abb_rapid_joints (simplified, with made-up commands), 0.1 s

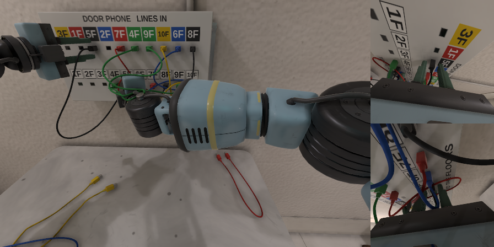R joints 140 -4 -104 73 10 -45 13, 696 192 1061, 87 50 0, 0 0 -100, 28. L joints 125 60 -65 95 -101 26 102, 696 287 1165, 87 -50 0, 0 0 100, 28. Torso joints 283. Base. Head 2 31. Camera 241 3 1207, 86 3 -51, 3 -100 0
T_ROB_R: MoveAbsJ [140.5,-4.4,-103.9,72.9,10.2,-44.5,13.3], v10, fine, tool0;
T_ROB_R: g_MoveTo 27.9;
T_ROB_L: MoveAbsJ [125.2,60.2,-64.9,95.2,-100.8,25.9,102.3], v10, fine, tool0;
T_ROB_L: g_MoveTo 28.0;
Set_torso [283.1];
Set_base [0.0,0.0,0.0];
Set_head [2.0,30.9];

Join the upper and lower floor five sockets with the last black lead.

T_ROB_R: MoveAbsJ [140.7,-3.6,-103.8,74.7,10.1,-45.5,13.3], v80, fine, tool0;
T_ROB_R: g_MoveTo 28.0;
T_ROB_L: MoveAbsJ [125.0,61.2,-64.7,96.2,-100.5,26.0,102.4], v40, fine, tool0;
